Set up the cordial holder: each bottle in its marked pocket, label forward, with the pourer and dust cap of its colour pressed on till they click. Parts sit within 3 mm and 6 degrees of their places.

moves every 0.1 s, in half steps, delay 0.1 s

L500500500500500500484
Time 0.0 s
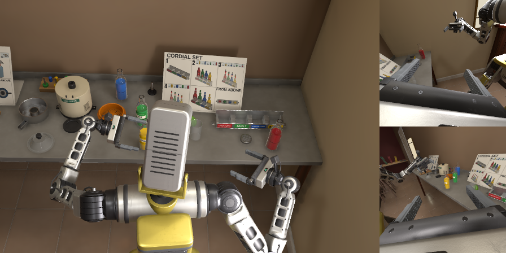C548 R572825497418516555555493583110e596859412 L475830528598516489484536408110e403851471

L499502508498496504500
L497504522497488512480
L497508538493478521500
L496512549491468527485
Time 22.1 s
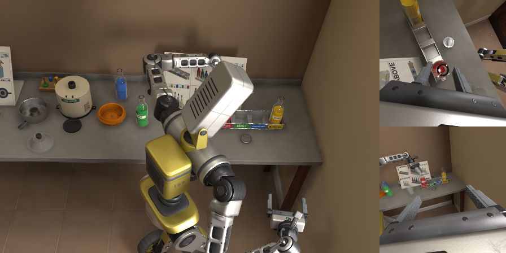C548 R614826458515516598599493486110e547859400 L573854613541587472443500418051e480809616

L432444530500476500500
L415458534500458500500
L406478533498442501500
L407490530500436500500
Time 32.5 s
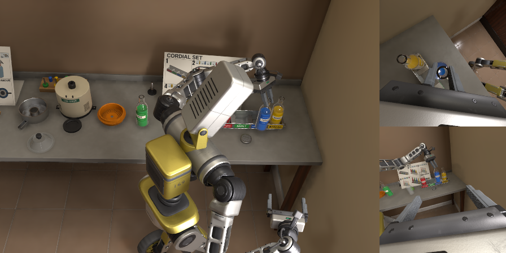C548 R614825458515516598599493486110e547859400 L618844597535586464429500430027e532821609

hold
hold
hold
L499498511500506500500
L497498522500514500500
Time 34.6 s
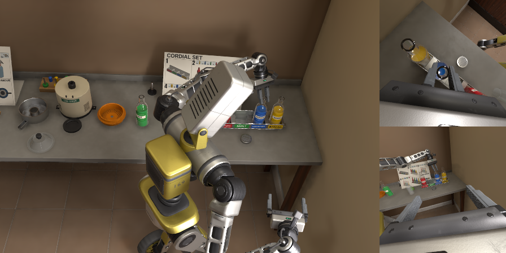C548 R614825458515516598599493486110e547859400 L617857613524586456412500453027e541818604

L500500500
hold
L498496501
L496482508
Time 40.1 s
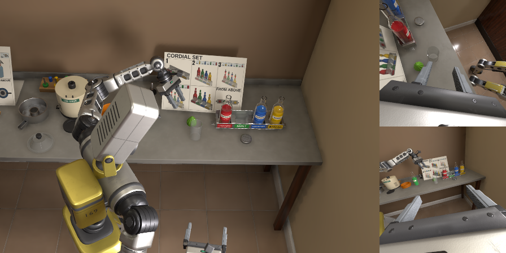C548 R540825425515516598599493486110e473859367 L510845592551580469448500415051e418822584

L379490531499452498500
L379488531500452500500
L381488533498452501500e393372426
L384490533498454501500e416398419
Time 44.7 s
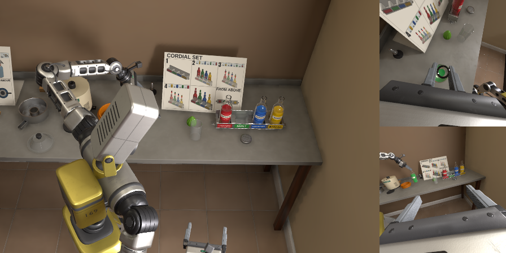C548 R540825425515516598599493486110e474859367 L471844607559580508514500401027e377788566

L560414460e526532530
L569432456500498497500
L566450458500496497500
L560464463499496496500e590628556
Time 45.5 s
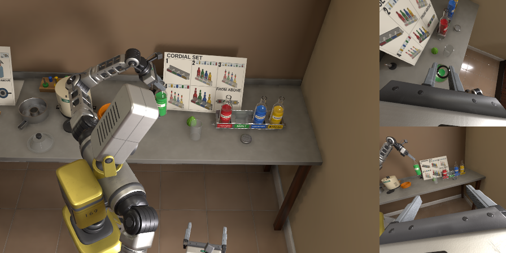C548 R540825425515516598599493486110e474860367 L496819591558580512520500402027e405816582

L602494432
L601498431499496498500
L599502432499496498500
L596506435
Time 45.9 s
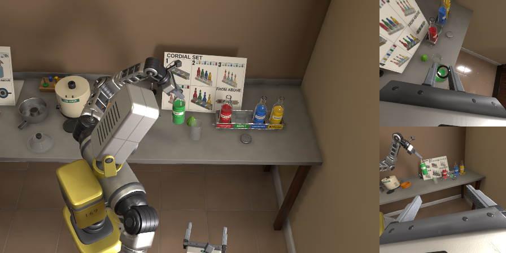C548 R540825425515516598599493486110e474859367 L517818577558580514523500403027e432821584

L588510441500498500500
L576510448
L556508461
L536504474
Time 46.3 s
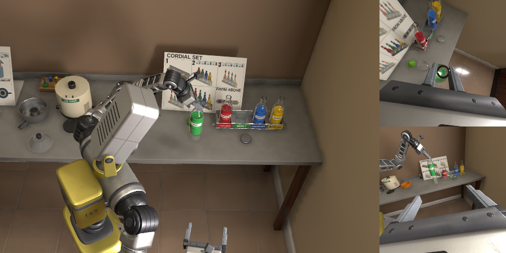C548 R540825425515516598599493486110e474859367 L537821564558580515525500403027e453821579

L515502490
L503498498499498498500
hold
L497496500502500499500
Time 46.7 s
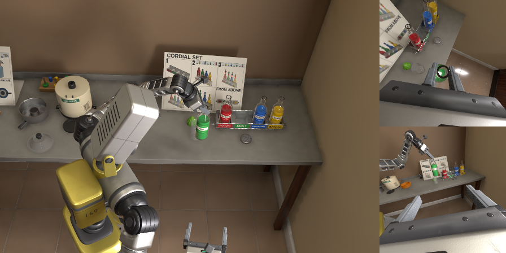C548 R540825425515516598599493486110e474859367 L542822561558580515525500403027e457821577

hold
hold
B501500501
B506500510
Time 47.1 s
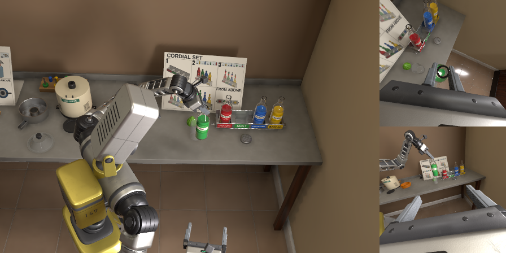C548 R540825425515516598599493486110e474859367 L542822561559580515525500403027e457821577

L500498500 B515500526
L500500503 B524501544
B530502557
R501500504 L498498504 B534502564
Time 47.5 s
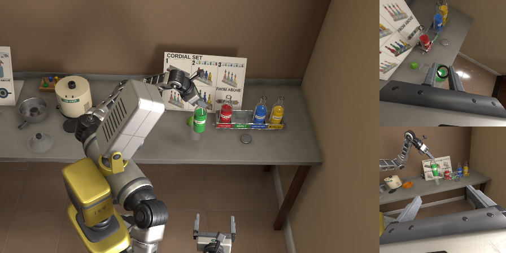C548 R549825439506516599600493495110e485859372 L538822574557580521534500406027e453821581

B535502565
B533502562
B529501554
B522501541
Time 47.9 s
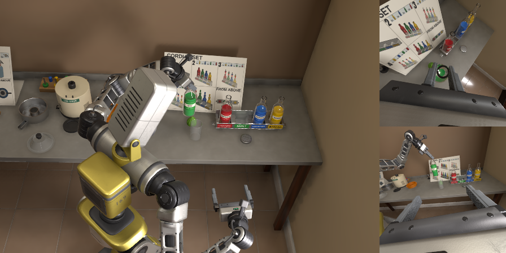C548 R562826469487516598599493515110e512859391 L525822599552580531551500414027e441821589

R499500496 B512501524
L501496494 B506500508
R498498494 B513500500
B528500498
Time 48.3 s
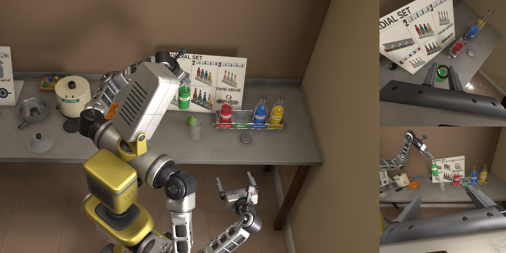C548 R565825479481516597598492521110e523859401 L521821607550579534557500418027e435821592

B542500499
B549500499
B547500499
B537500499
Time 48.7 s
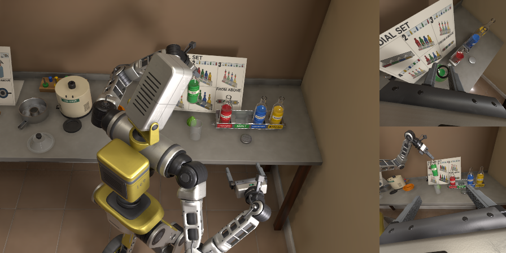C548 R577825493481516597598493520110e532859413 L533822621550580534556500417027e446821605

B521500500
hold
hold
hold
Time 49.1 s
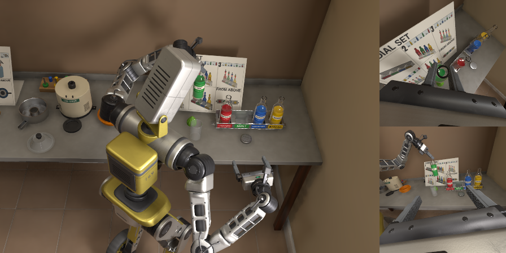C548 R582825499481516597598493520110e539859422 L538822627550580534556500417027e453821614

hold
hold
hold
L506494482
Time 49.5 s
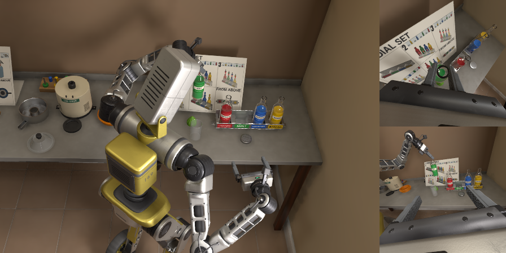C548 R581825499481516597598493520110e539859421 L537822627550580534556500417027e452821613

L516492462
L529486439500502500500
L536482423500504500500e545480495
L551484416e553468494
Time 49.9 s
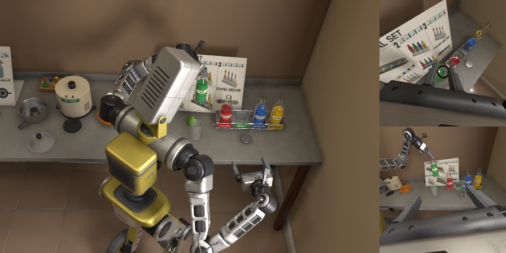C548 R581825499481516597598493520110e539859421 L542820617550580534556500417027e457820613

L564486417502504499500
L579490425500504500500
L589494435500504500500
L595502446499504498500
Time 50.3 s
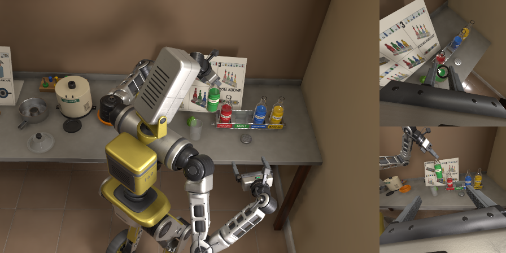C548 R581825499481516597598493520110e539859421 L557818601551580532554500416027e472814609

L596514457499506498500
L597532475
L593548488502504499500
L585562502502504499500
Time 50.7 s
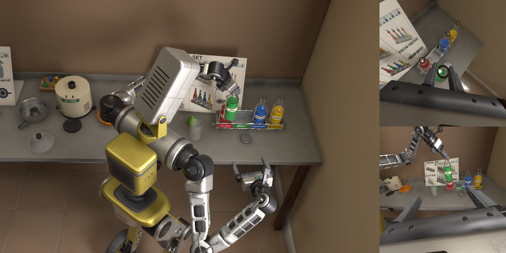C548 R581825499481516597598493520110e539859421 L578823593552580531551500414027e488812600

L577570513500504500500
L563568522500504500500
L550560524500504500500
L530544525
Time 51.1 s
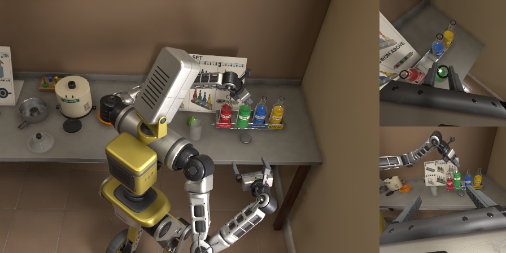C548 R581825499481516597598493520110e539859421 L594838596553579530548500413027e496815593

L514526522
L503512513
hold
L498498501
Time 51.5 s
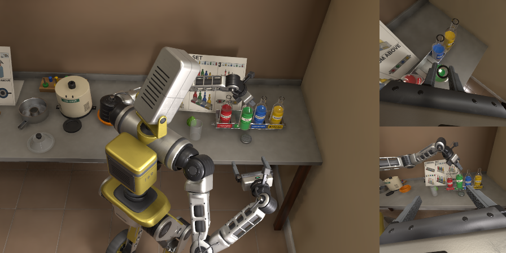C548 R581825499481516597598493520110e539859421 L597844599553579529548500412027e498817590

hold
L500498503
L498498520
L498498540
L497496558
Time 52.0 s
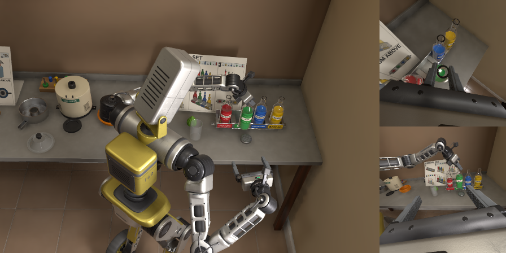C548 R581825499481516597598493520110e539859421 L597844601553580529548500412027e498817590

L497498564
L496508554
L498520540
L499534521
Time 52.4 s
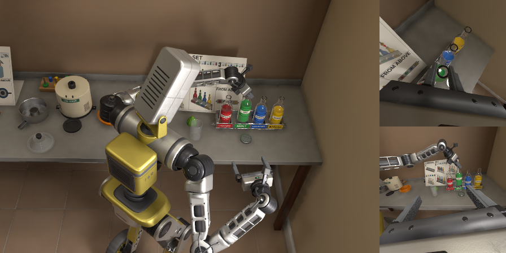C548 R581825499481516597598493520110e539859421 L597845613553579529548500412027e497816592

L498540507
L497538500
L499530498
L499524498
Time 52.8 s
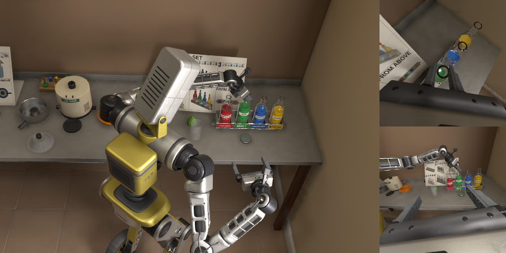C548 R581825499481516597598493520110e539859421 L597853616553579529548500412027e496819592

L499516498
L499508498
hold
hold
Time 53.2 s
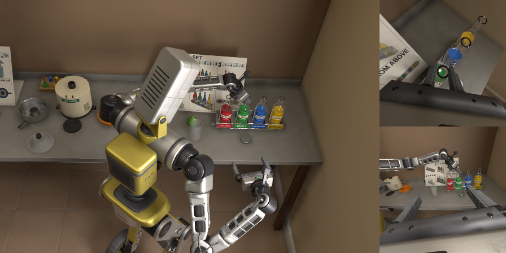C548 R581825499481516597598493520110e539859421 L597857616553579529548500412027e496821591

L500502500498500501524
L500500500
hold
L497494500
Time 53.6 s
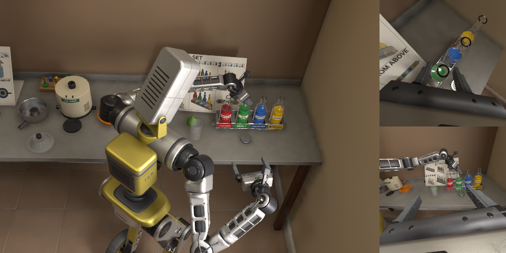C548 R581825499481516597598493520110e539859421 L597857616553580529548500412051e496821591

L487480493
L470462488
L444448493500496500500e455504540
L418442506500492500494
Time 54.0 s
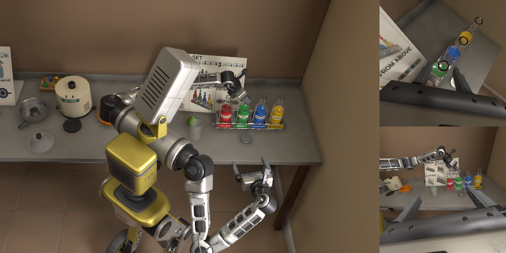C548 R581825499481516597598493520110e539859421 L592851614553580529548500412051e493821594

L396450526498486501500
L383462541498480501497
L376472549498476501500
L373476552498474504497
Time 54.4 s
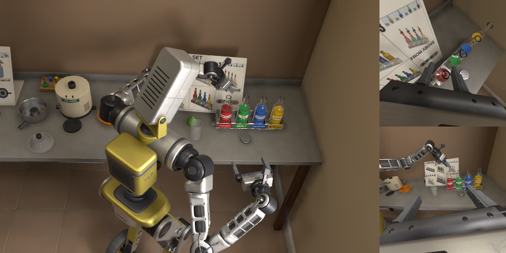C548 R581825499481516597598493520110e539860421 L569841620549580535558500419042e477822605

L371478553498474504500
L371482553497474502500
L369484550497472502500
L368486545497470502495
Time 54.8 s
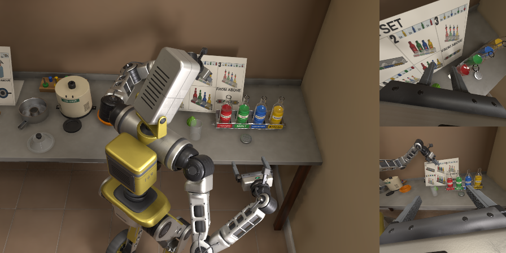C548 R581825499481516597598493520110e539860421 L541837631541581543573500431039e456822612

L367488541498470501500
L366492539500470503500
L364492538498468504500
L363494536497468502496
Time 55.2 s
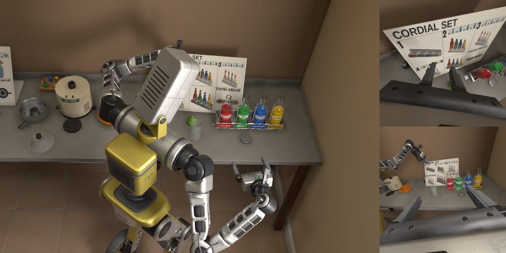C548 R581825499481516597598493520110e539860421 L513834640530581550586500449034e434821613

L362496532496468501500
L361498530497468502500
L363498529498468501500
L363498526498468501497
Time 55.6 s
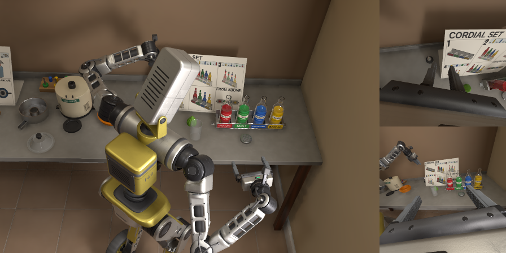C548 R581825499481516597598493520110e539860421 L483833647516583554596500471030e411817607

L363500524497466502500
L363502524496466501500
L362504522497468500500
L362508519498468501500
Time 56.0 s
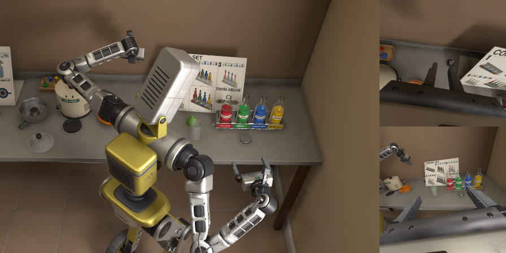C548 R581825499481516597598493520110e539860421 L453833652503584555600500496027e391807593

L364512518498468501500
L364516518497468500500
L363520514497470500500e472462438
L363524511497470500500
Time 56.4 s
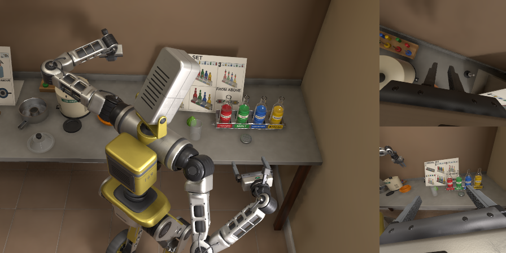C548 R581825499481516597598493520110e539860421 L423837656490585552598500519027e380793577

L367528508500470500500
L367534505498470501500
L368540504497472500500
L372548502499472498500
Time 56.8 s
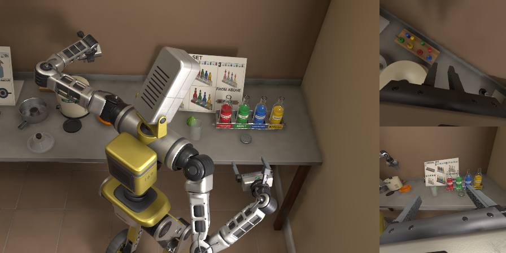C548 R581825499481516597598493520110e539859421 L394843658479585547591500541027e376788567

L375554496500472500500
L377558492498474501500e497512500
L380562493497476500500
L384564495499478498500
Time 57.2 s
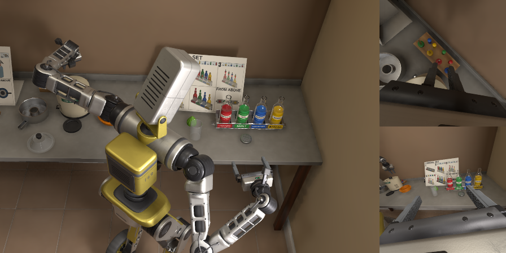C548 R581825499481516597598493520110e539859421 L366855657471586541581500558027e375788565

L389562495500480500500
L402558498500482500500
L428548503
L455534505498496501500
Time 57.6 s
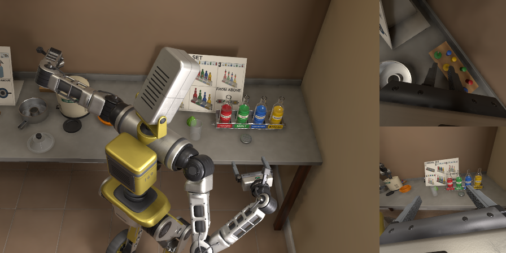C548 R581825499481516597598493520110e539859421 L343868656466587536572500569027e376793570

L480518503
hold
hold
hold
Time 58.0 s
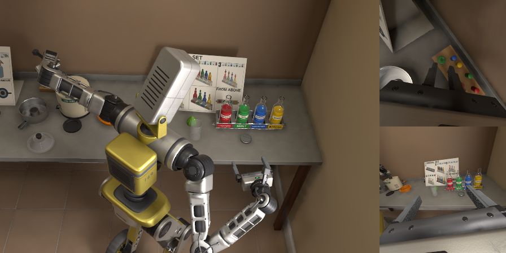C548 R581825499481516597598493520110e539859421 L339872656465587535572500570027e377796573

hold
hold
hold
L499502498
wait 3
L492520509
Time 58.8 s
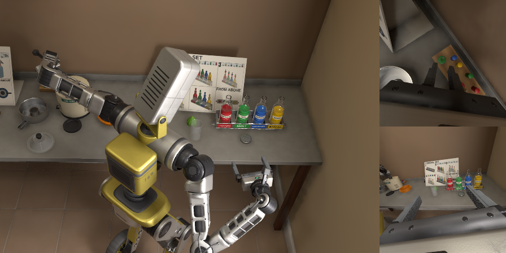C548 R581825499481516597598493520110e539859421 L339872656465587535572500570027e377796573

L482542516
L479554522
L476554521
L480550520
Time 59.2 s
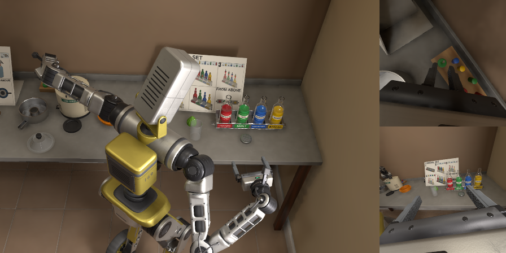C548 R581825499481516597598493520110e539859421 L336879659465587535572500570027e380801579

L484542518
L489524511
L495508507
L498502501
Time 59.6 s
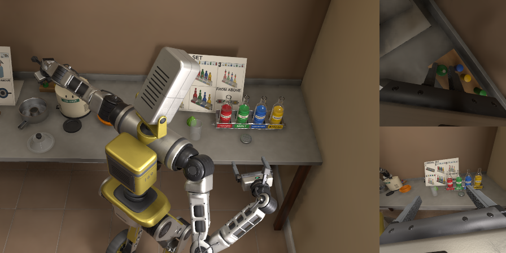C548 R581825499481516597598493520110e539859421 L332888663465587535572500570027e387809588

L500502500
hold
L500500500502500499473
hold
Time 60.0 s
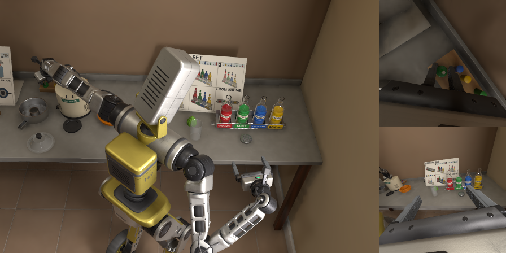C548 R581825499481516597598493520110e539859421 L332888663465587535572500570027e387810589

hold
hold
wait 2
L500480500
L502454499
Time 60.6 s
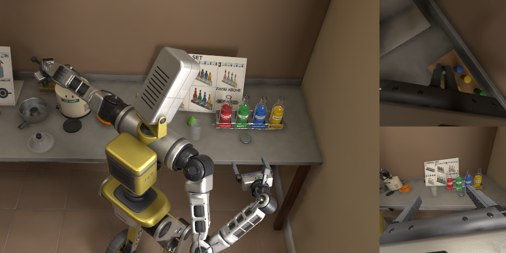C548 R581825499481516597598493520110e539859421 L332888663465587536572499570010e387810589

L504426499500504500500
L514406502500508500500
L534392501500514500500e464462442
L558388503500520500500e469466441
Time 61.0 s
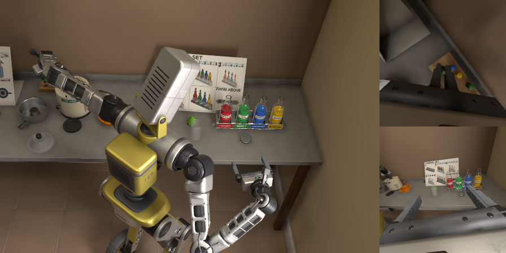C548 R581825499481516597598493520110e539859421 L333874663466587537574500568009e381803581

L586402503500524500500e476470447
L609426503500526500500
L625452504500526500500
L632472503499526498500
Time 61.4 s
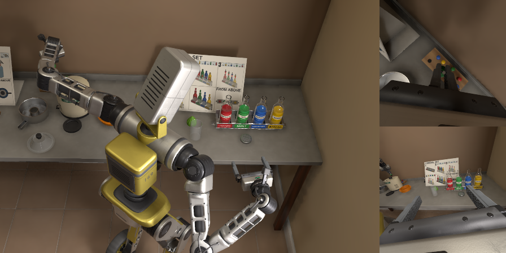C548 R581825499481516597598493520110e539859421 L351853664472586542584500555009e376796569

L638486501499528498500
L641492498499528498500e502500506
L640494494499530498500e503508510
L641494491499530498500
